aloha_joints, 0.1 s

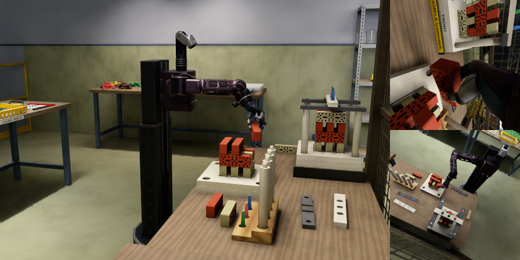R joints 111 72 -113 98 63 -63 1, 526 -427 225, 3 -57 -82, 93 32 -19, 25, tips 11 20 104, 20 59 106, 5 57 106, -8 36 47, -18 35 43. Torso joints 643. Base. Camera 737 -2148 586, -27 94 -21, 96 27 0
[1.944, 1.256, -1.964, 1.713, 1.101, -1.098, 0.011, 0.31, 0.011, 0.020, 0.104, 0.020, 0.059, 0.106, 0.005, 0.057, 0.106, -0.008, 0.036, 0.047, -0.018, 0.035, 0.043, 0.643, 0.000, 0.000, 0.000]

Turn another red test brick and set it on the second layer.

[1.887, 1.197, -1.978, 1.533, 1.030, -1.072, 0.003, 0.13, 0.013, 0.046, 0.095, 0.018, 0.044, 0.101, 0.004, 0.043, 0.100, -0.008, 0.036, 0.047, -0.018, 0.034, 0.044, 0.643, 0.000, 0.000, 0.000]
